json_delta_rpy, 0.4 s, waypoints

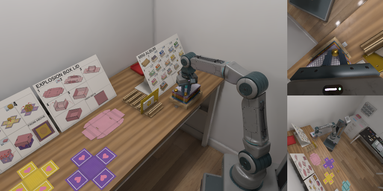R 434 -302 104, 0 0 -100, 87 49 0, 23. Base. Camera 363 725 924, 24 -74 -63, -96 -27 -5

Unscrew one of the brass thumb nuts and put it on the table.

{"arm": {"position": {"x": -0.8, "y": 0.0, "z": 0.0}, "rotation": {"roll": 0.0, "pitch": 0.0, "yaw": 54.0}, "grip": 0.16}}
